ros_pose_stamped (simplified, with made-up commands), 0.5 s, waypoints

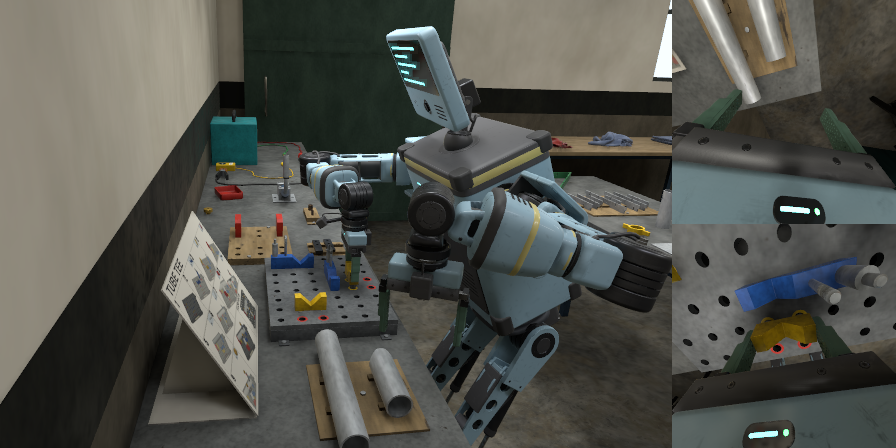R 336 -63 81, 0 1 -100, -12 -99 0, 75. L 392 466 214, 0 0 -100, -82 57 0, 110. Base. Camera 742 1139 649, -27 -91 -33, -96 27 4
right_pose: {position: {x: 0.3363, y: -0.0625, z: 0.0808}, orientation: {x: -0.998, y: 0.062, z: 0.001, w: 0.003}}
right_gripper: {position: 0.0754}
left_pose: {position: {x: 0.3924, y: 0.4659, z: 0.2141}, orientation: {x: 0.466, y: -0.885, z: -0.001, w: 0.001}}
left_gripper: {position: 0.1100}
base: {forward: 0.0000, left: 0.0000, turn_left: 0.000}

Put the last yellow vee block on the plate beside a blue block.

right_pose: {position: {x: 0.3367, y: -0.0624, z: 0.0697}, orientation: {x: -0.998, y: 0.062, z: 0.001, w: 0.002}}
right_gripper: {position: 0.0655}
left_pose: {position: {x: 0.3921, y: 0.4660, z: 0.2141}, orientation: {x: 0.466, y: -0.885, z: -0.001, w: 0.001}}
base: {forward: 0.0000, left: -0.0001, turn_left: 0.000}
